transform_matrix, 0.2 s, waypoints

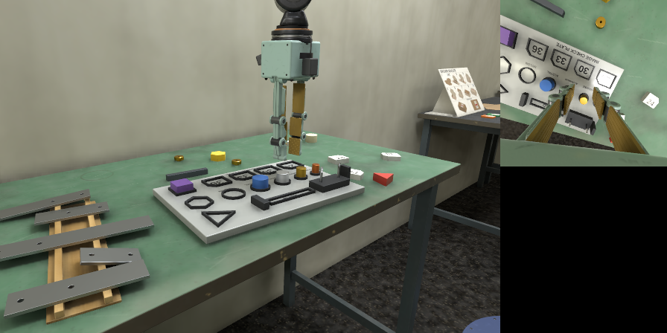R 615 -513 940, 0 0 -100, -98 -20 0, 50. Base. Camera 1178 79 1153, -58 -76 -31, -80 61 0
matrix: 0.202 -0.979 0.005 0.615 -0.979 -0.202 0.000 -0.513 0.001 -0.005 -1.000 0.940; gripper: 0.050
base: 0.000 0.000 0.000

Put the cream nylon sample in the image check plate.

matrix: 0.200 -0.980 -0.002 0.565 -0.980 -0.200 0.000 -0.548 0.000 0.002 -1.000 0.941
